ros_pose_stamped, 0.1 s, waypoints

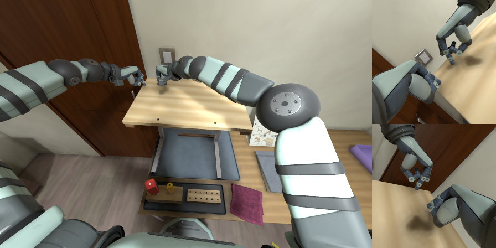R 633 183 528, 18 41 -89, 71 57 41, 0, tips 18 37 67, 15 40 105, 5 37 62, -8 34 56. L 627 254 524, 29 -36 -89, -86 31 -40, 0, tips 17 -37 68, 15 -39 104, 5 -37 62, -8 -34 55. Base. Head 6 48. Camera 134 12 822, 67 6 -74, 10 -100 0
right_pose: {position: {x: 0.6327, y: 0.1825, z: 0.5277}, orientation: {x: -0.402, y: -0.886, z: -0.230, w: 0.002}}
right_gripper: {position: 0.0000}
right_thumb: {thumb_x: 0.0179, thumb_y: 0.0371, thumb_z: 0.0674}
right_index: {index_x: 0.0148, index_y: 0.0402, index_z: 0.1047}
right_middle: {middle_x: 0.0050, middle_y: 0.0366, middle_z: 0.0622}
right_ring: {ring_x: -0.0080, ring_y: 0.0340, ring_z: 0.0560}
left_pose: {position: {x: 0.6269, y: 0.2535, z: 0.5243}, orientation: {x: -0.539, y: 0.808, z: -0.236, w: 0.022}}
left_gripper: {position: 0.0000}
left_thumb: {thumb_x: 0.0174, thumb_y: -0.0372, thumb_z: 0.0675}
left_index: {index_x: 0.0146, index_y: -0.0390, index_z: 0.1042}
left_middle: {middle_x: 0.0050, middle_y: -0.0366, middle_z: 0.0623}
left_ring: {ring_x: -0.0082, ring_y: -0.0341, ring_z: 0.0555}
base: {forward: 0.0000, left: 0.0000, turn_left: 0.000}
head: {pan: 0.097, tilt: 0.835}

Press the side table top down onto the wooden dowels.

right_pose: {position: {x: 0.6328, y: 0.1814, z: 0.5220}, orientation: {x: -0.403, y: -0.886, z: -0.231, w: 0.002}}
right_thumb: {thumb_x: 0.0173, thumb_y: 0.0374, thumb_z: 0.0670}
right_index: {index_x: 0.0148, index_y: 0.0400, index_z: 0.1044}
right_middle: {middle_x: 0.0050, middle_y: 0.0366, middle_z: 0.0621}
right_ring: {ring_x: -0.0089, ring_y: 0.0336, ring_z: 0.0564}
left_pose: {position: {x: 0.6267, y: 0.2524, z: 0.5246}, orientation: {x: -0.539, y: 0.808, z: -0.235, w: 0.021}}
left_thumb: {thumb_x: 0.0177, thumb_y: -0.0366, thumb_z: 0.0672}
left_index: {index_x: 0.0141, index_y: -0.0397, index_z: 0.1048}
left_middle: {middle_x: 0.0048, middle_y: -0.0364, middle_z: 0.0622}
left_ring: {ring_x: -0.0080, ring_y: -0.0340, ring_z: 0.0561}
base: {forward: -0.0004, left: -0.0001, turn_left: 0.000}
